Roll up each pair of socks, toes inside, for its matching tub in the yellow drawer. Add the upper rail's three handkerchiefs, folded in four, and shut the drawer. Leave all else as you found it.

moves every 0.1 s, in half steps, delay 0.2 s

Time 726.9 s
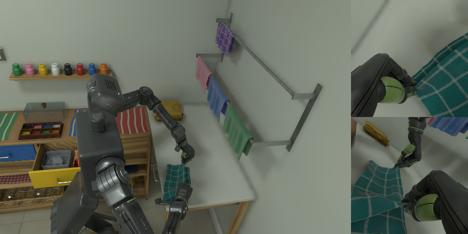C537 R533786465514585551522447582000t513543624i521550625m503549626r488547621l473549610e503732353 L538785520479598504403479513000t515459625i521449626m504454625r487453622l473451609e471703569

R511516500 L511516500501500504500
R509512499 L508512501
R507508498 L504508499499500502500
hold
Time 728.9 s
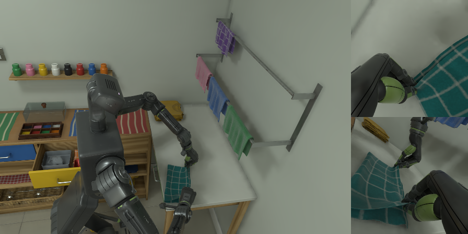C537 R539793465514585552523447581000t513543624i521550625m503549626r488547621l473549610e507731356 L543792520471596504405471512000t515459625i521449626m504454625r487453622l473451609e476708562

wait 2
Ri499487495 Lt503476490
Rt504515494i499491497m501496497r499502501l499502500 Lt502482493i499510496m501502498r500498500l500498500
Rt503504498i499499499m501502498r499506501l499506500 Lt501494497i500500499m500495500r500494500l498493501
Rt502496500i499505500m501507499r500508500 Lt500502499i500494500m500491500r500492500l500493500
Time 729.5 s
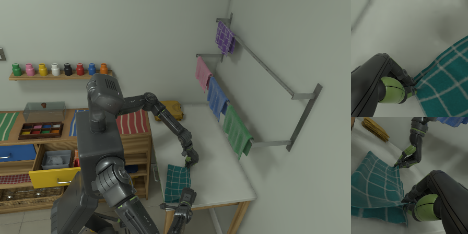C537 R539793465514585552523447582000t513543624i522550625m503549626r488547621l473549610e507731357 L544793520471596504405471512000t515459625i521449626m504454625r487453622l473451609e477708561

Rt503495500i499507500m500507500r500507500l501506500 Lt500503499i500492501m500491501r500493500l500495500
Rt504496501i500509500m501505500l500504500 Lt501503500i500492500m500493501l501496499
Ri500508499m500502500 Li500498499m500498500
Rt500499500i500502499m500500499 Li500502499
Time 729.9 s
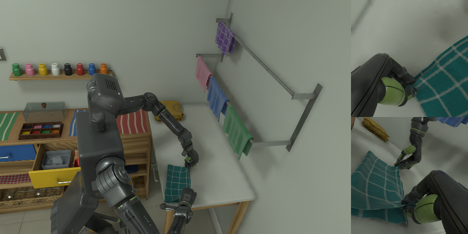C537 R539793465514585552523447582000t513539624i521552626m504555625r487555621l472555610e507731357 L544793520471596504405471512000t514460624i521445626m504446625r487446622l472444610e477708561

Rt500498500i500502500m500502500r500503500l500504500 Lt500503500i500500499m500498500r500497500l500497500
Rm500502500 Li500499500l500497500
R498496499t500496500i500503500m500504500r500505500l500505500 L497496501t500505500i500495500m500495500r500494500l500495500
R498494499 Lr500496500l500496500
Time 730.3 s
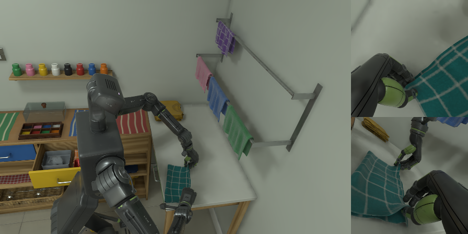C537 R539793465514585552523447582006t515537624i521558625m504557625r487557622l472559610e507731357 L544793520471596504405471512005t515463624i521443625m504443625r487443622l472441609e477708561

R496494499t500496500i500504500m500504500r500504500l500504500 L498494499t500505500i500495500m500495500r500495500l500495500
R496496499 L500494500t500504500i500496500m500496500r500496500l500496500
R497496497t500497500m500503500r500502500l500503500 L500494500t500505500i500495500m500495500r500495500l500495500
R495496496i500501500 L500494500t500505500i500496500m500496500r500496500l500496500
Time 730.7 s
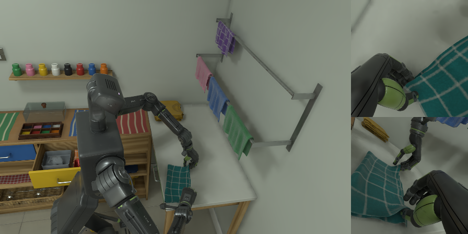C537 R539793464514585551523447582014t515533625i521561625m504561625r487562622l472564610e507731356 L544792520471596504405471512015t515468624i521438625m504438625r487437622l472436609e477708561

R496496494t500497500i500502500m500502500r500502500l500502500 L503492499t500505500i500495500m500495500r500495500l500495500
R493494489m500502500 L506488502t500504500i500496500m500496500r500496500l500496500
R493494483t500498500i500502500m500502500r500502500l500502500 L508484503t500504500i500496500m500496500r500496500l500496500
R492494476 L509478505
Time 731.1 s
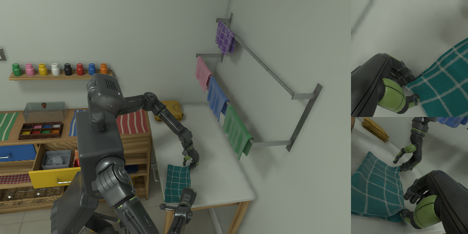C537 R539792463514585552523447582020t515530625i521564625m504564625r487565622l472567610e507730356 L544791519471596504405471512027t515474624i521432625m504432625r487432622l472430609e478708561

R490492473 L509474505t500503500i500497500m500497500r500497500l500497500
R488490474 L506472506501502498500
R487488476 L501472504501504498500t500503500i500498500m500498500r500498500l500497500
R487486478503500499500 L496474501499512496500
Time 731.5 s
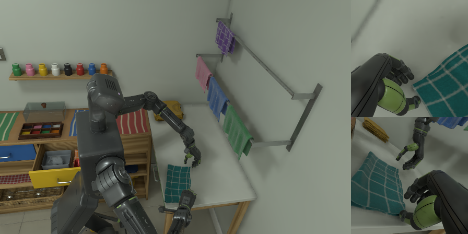C537 R538791458514585551523447582023t515528625i521566625m504566625r487566622l472569610e505727352 L547787520471596504405471512035t515478624i521428625m504428625r487427622l472426609e478706561

R486484480505500498500 L492476497496518492500i500498500m500498500r500498500
R485482482505500498500 L492480497497522490500i500499500m500499500r500499500e486488516
R486482486505500498500 L491484497497522490500
R489484490 L489486496497522490500
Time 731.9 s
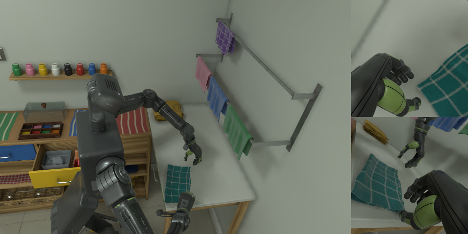C537 R535789453515583553522445580023t515528625i521566625m504566625r487566622l472569610e502724347 L547782520474597506406474520040t514480624i521426625m504426625r487425622l472423609e476704563

R490488492503500499500 L490490499498520493500t501501500r500499500l500499500
R493490495503500499500 L491492497498514495500
R494492498503500499500 L492494497498510495500
hold
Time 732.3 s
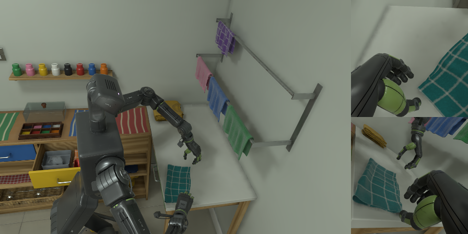C537 R533785451516582555522442579023t515528625i521566625m504566625r487566622l472569610e500722344 L545779520482598508409481536041t515481624i521425625m504425625r487425622l472423609e473702567

hold
hold
L493498495500506500500t500501500i500499500m500499500
L491498490499514497500r500499500l500499500
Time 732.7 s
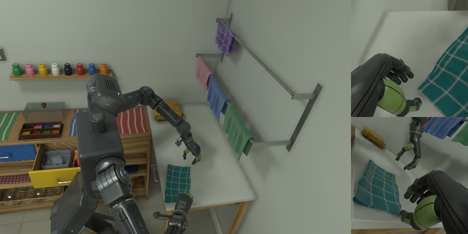C537 R533785450516581556521441578023t515528625i521566625m504566625r487566622l472569610e499722344 L545779519485599507410483540041t515481624i521425625m504425625r487424622l472422609e472703568

L488496485497522497500i500499500m500499500
L486496480497526497500t500502500i500498500m500498500r500499500l500498500
L483496477497528497500
L483498477497530497500r500499500
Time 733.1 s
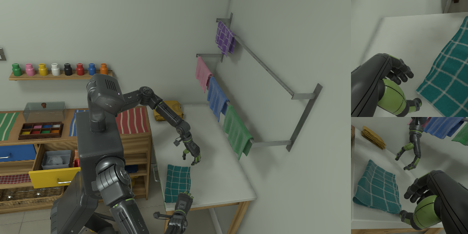C537 R533785450516581556521441578023t515528625i521566625m504566625r487566622l472569610e499722344 L544779517486599508414484549043t515482624i521424625m504424625r487423622l472421609e471703568

L485498478497530497500
L485498478497530497500t500502500i500499500m500499500r500498500l500499500e501504498
L483498477495530496500e503502497
L483498475495530496500i500498500m500498500l500498500e504508495
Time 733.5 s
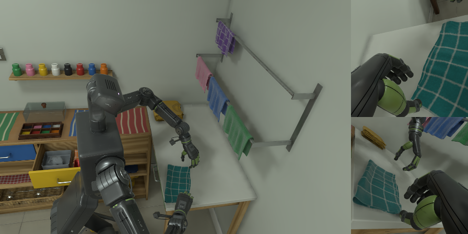C537 R533785450516581556521441578023t515528625i521566625m504566625r487566622l472569610e499722344 L541779512491599508427488567046t515484624i521423625m504423625r487422622l472420609e471705568

L483498475497528497500r500499500
L483498475497528497500t500501500r500499500
L482498474496530499500
L482500474496530499500t500501500i500499500m500499500r500499500l501499500
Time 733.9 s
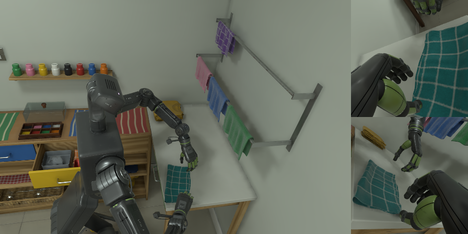C537 R533785450516581556521441578023t515528625i521566625m504566625r487566622l472569610e499722344 L538779507495600507444491582049t515485624i521421625m504421625r487421622l472418609e471706568

L483502475496530499500t500501500r500499500
L483504475496530499500t500502500i500498500m500499500r500498500l500499500
L483508477496530499500l500499500
L483508475494530498500m500499500l500499500
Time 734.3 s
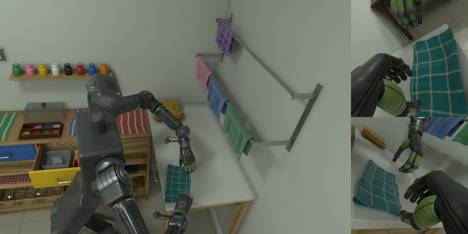C537 R533785450516581556521441578023t515528625i521566625m504566625r487566622l472569610e499722344 L535779501498600505464494593051t515486624i521420625m504420625r487420622l473417609e472709566

L483512475494528500500
L483514475496528501500t500501500i500499500m500498500r500499500l500499500
L483520477496530499500
L485526478496528499500e515520476
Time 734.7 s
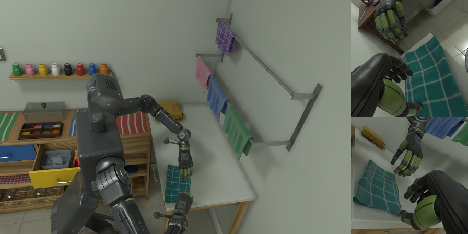C537 R533785450516581556521441578023t515528625i521566625m504566625r487566622l472569610e499722344 L532781495499600502486498599054t515488624i521419625m504419625r487418622l473416609e474714563

L488534485498518499500e512520479
L492536493500508500500e506520483
L494532500
L497522503
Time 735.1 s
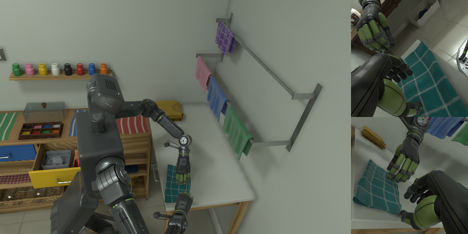C537 R533785450516581556521441578023t515528625i521566625m504566625r487566622l472569610e499722344 L529787490500600500505500600056t515488624i521418625m504417625r487418622l472415609e477718558

L497512501
hold
hold
hold
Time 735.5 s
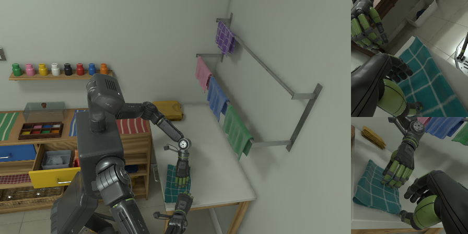C537 R533785450516581556521441578023t515528625i521566625m504566625r487566622l472569610e499722344 L529793490499600499506501600056t515488624i521418625m504417625r487418622l472415609e477721556

L497498501
L497502501
L497506501
L497506501
L497506501
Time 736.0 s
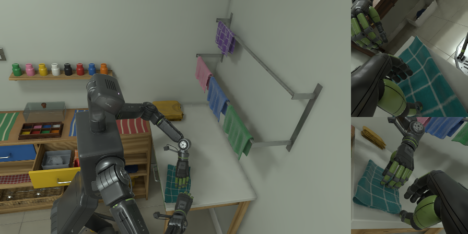C537 R533785450516581556521441578023t515528625i521566625m504566625r487566622l472569610e499722344 L529793490499600500506500600056t515488624i521418625m504417625r487418622l472415609e477722556

L497506501
L497506501
L497506501
L497506501
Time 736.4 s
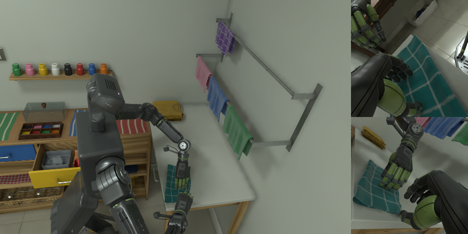C537 R533785450516581556521441578023t515528625i521566625m504566625r487566622l472569610e499722344 L529795490499600500506500600056t515488624i521418625m504417625r487418622l472415609e476723556

L497506501
L497508501500502500500
R497498501
Li499499500m501500500
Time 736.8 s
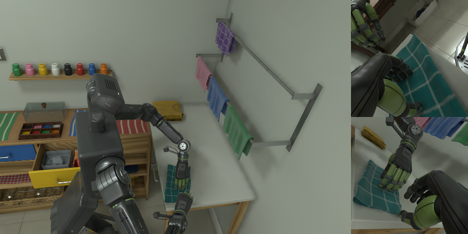C537 R533785450516581556521441578023t515528625i521566625m504566625r487566622l472569610e499722344 L529796490500600499506501600056t515489624i521418625m504418625r487418622l472415609e476723555

hold
hold
Lm500499501
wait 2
L497506503t499495500i500505500m500504500r500505500l500505500
Lm500505500
L497504503i500505500r500505500l500505500
Lt500495500i500505500m500504500r500505500l500505500
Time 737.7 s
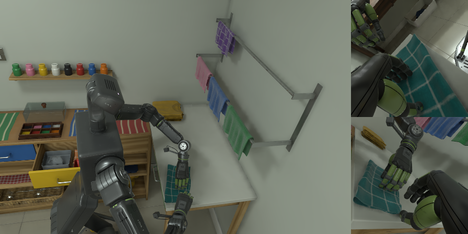C537 R533785450516581556521441578023t515528625i521566625m504566625r487566622l472569610e499722344 L529796490500600499506501600054t515488624i521420625m504420625r487420622l472418609e477723555

Lt500495500i500505500m500504500r500505500l500505500
Lt500501500m500504500r500505500l500505500
Lt500501500i500505500m500504500r500505500l500505500
Lm500504500r500505500l500505500
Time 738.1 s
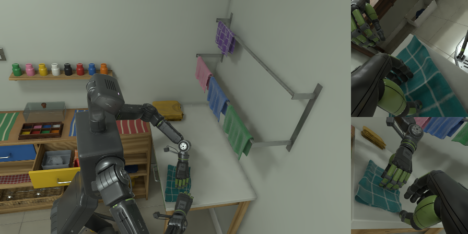C537 R533785450516581556521441578023t515528625i521566625m504566625r487566622l472569610e499722344 L529796490500600499506501600045t515485624i521425625m504425625r487426622l472425609e477723555

Li500505500m500504500r500505500l500505500
Li500505500m500504500r500505500l500505500
Lm500504500r500505500l500505500
Li500505500m500504500r500505500l500505500
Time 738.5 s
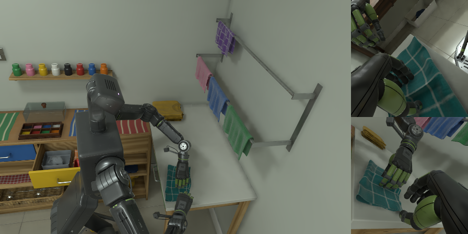C537 R533785450516581556521441578023t515528625i521566625m504566625r487566622l472569610e499722344 L529796490500600499506501600042t515486624i521429625m504430625r487433622l472431609e477723555

Li500505500m500504500r500505500l500505500
Li500505500m500504500r500505500l500505500
Li500505500m500504500r500505500l500505500
Li500505500m500504500r500506500l501505500
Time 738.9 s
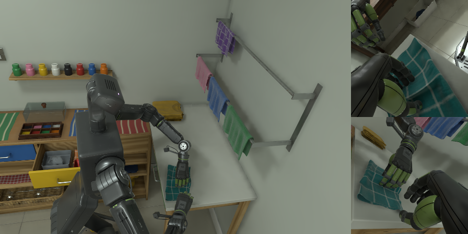C537 R533785450516581556521441578023t515528625i521566625m504566625r487566622l472569610e499722344 L529796490500600499506501600037t515486624i521434625m504435625r487439622l472437609e477724555

Li500505500m500504500r500506500l501505500
Li500506500m500504500r500506500l500505500
Li500506500m500504500r500506500l500505500
Li500506500m500504500r500506500l500505500
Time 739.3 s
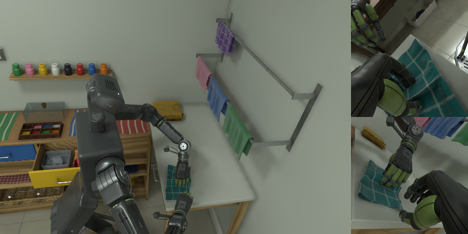C537 R533785450516581556521441578023t515528625i521566625m504566625r487566622l472569610e499722344 L529796490500600499506501600032t515486624i521439626m504440625r487446622l473444609e477724555

Li500506499m500504500l500505500
Li500507499m500504500
Lm500505500
Li500504500m500504500
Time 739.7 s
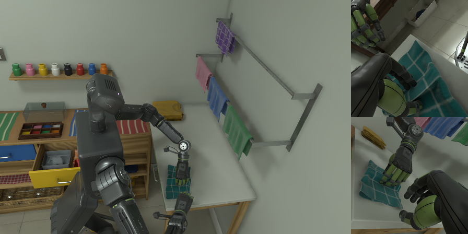C537 R533785450516581556521441578023t515528625i521566625m504566625r487566622l472569610e499722344 L529796490500600499506501600026t515486624i521446625m504445625r487453622l472450609e477724555

Li500504499m500504500
Lm500504500
Lt500491500i500501500m500499500
Lt501482498i500503499m500500499
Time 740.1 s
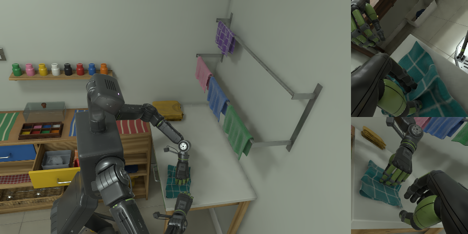C537 R533785450516581556521441578023t515528625i521566625m504566625r487566622l472569610e499722344 L529796490500600499506501600020t515486624i521452625m504451625r487453622l472451609e477724555

Lt502475496i499508497m500502499
L496504501t502474494i499511495m500506498
Lt502480495i499510496m500506499
L496504501m500506499
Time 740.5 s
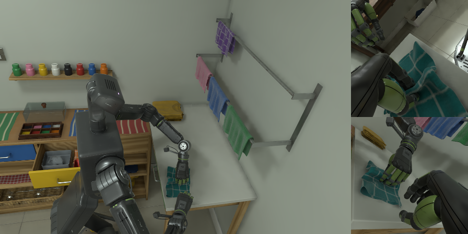C537 R533785450516581556521441578023t515528625i521566625m504566625r487566622l472569610e499722344 L529796490500600500506500600002t515470623i520455624m504452624r487453622l472451609e477723555

Lt502481494m500506498
Lt502479494
hold
hold
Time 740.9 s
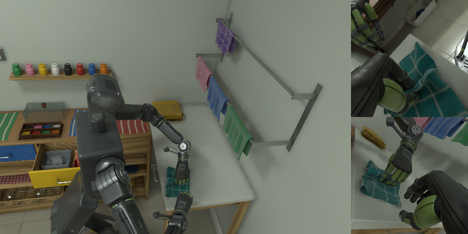C537 R533785450516581556521441578023t515528625i521566625m504566625r487566622l472569610e499722344 L529796490500600499506501600000t515470623i522455624m503455624r487453622l472451609e477723555

hold
L497500501
L497496501
L496488501m502504498
L496480501t502479493
L497476501
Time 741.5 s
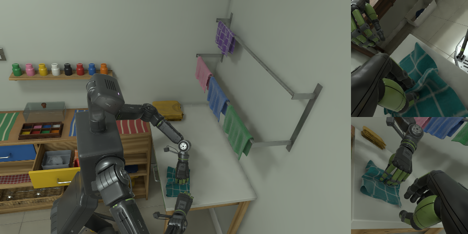C537 R533785450516581556521441578023t515528625i521566625m504566625r487566622l472569610e499722344 L529796490500600500506500600000t516470624i522455624m503455625r487453622l472451609e477723555

L497478501
L497478501m500505497
L499476502
L499476502
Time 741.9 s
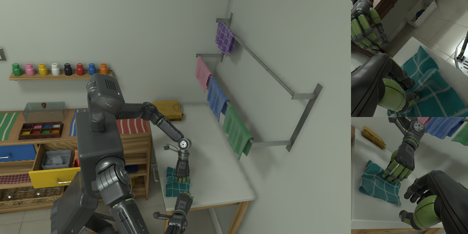C537 R533785450516581556521441578023t515528625i521566625m504566625r487566622l472569610e499722344 L528792490500600500507500600000t516470624i522455624m505454625r487453622l472451609e476721557

L497478501
L497478501
L497478501
L497478501
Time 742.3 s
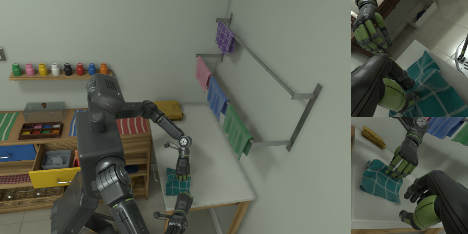C537 R533785450516581556521441578023t515528625i521566625m504566625r487566622l472569610e499722344 L529787490500600499507501600000t516470624i522455624m504454625r487453622l472451609e476719558

L497482501
L498486499
L498488499
hold
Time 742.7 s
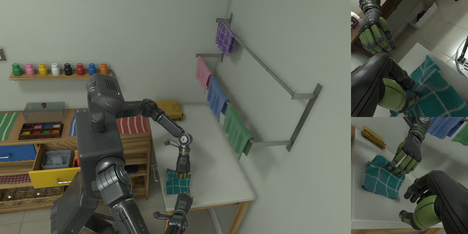C537 R533785450516581556521441578023t515528625i521566625m504566625r487566622l472569610e499722344 L529783490500600500507500600000t516470624i522455624m504454625r487453622l472451609e476717559

hold
hold
hold
L497492501
L497484501e504490501
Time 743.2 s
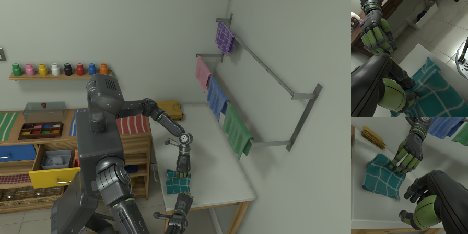C537 R533785450516581556521441578023t515528625i521566625m504566625r487566622l472569610e499722344 L529782490500600500506500600000t516470624i522455624m504454625r487453622l472451609e476717559

L497476501e502482505
L497470501
L497468501
L497468501
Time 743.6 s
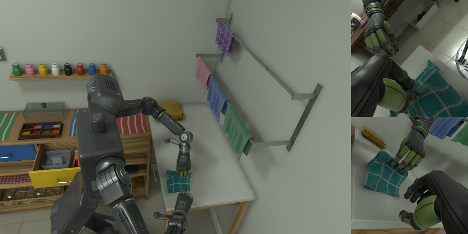C537 R533785450516581556521441578023t515528625i521566625m504566625r487566622l472569610e499722344 L529778490500600500507500600000t516470624i522455624m504454625r487453622l472451609e477715560

L497468501
L499468502
L497468501
L497468501
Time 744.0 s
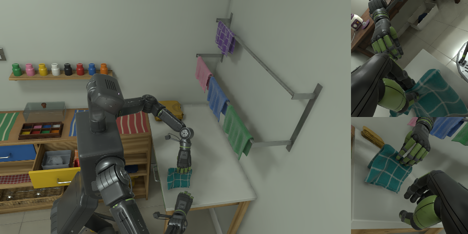C537 R533785450516581556521441578023t515528625i521566625m504566625r487566622l472569610e499722344 L529772490500600500506500600000t516470624i522455624m504454625r487453622l472451609e477711561

L497470501
L497474501
L497480501
L497484501
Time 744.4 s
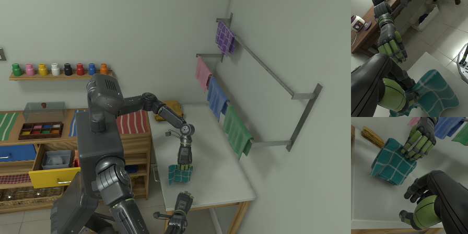C537 R533785450516581556521441578023t515528625i521566625m504566625r487566622l472569610e499722344 L529766490500600500506500600000t516470624i522455624m504454625r487453622l472451609e477709562

hold
hold
hold
hold
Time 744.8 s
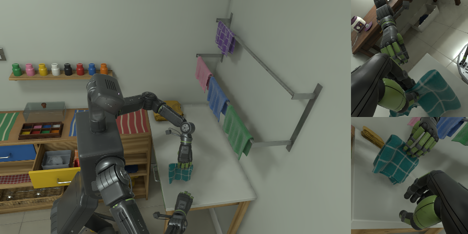C537 R533785450516581556521441578023t515528625i521566625m504566625r487566622l472569610e499722344 L529763490500600500507500600000t516470624i522455624m504454625r487453622l472451609e477707562

hold
hold
hold
hold
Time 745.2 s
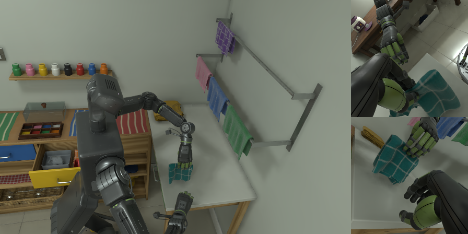C537 R533785450516581556521441578023t515528625i521566625m504566625r487566622l472569610e499722344 L529763490500600500506500600000t516470624i522455624m504454625r487453622l472451609e477707562

hold
hold
hold
hold
hold
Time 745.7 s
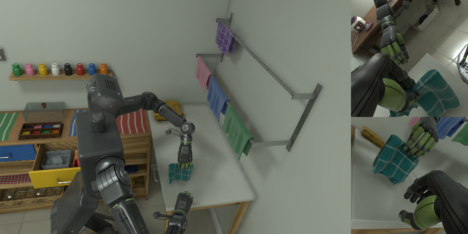C537 R533785450516581556521441578023t515528625i521566625m504566625r487566622l472569610e499722344 L529763490500600500506500600000t516470624i522455624m504454625r487453622l472451609e477707562

hold
R498494499 L498496506498492499500e495492507
R500492500500502500500 L499494510498486499500
R501490498 L498492516497480501500
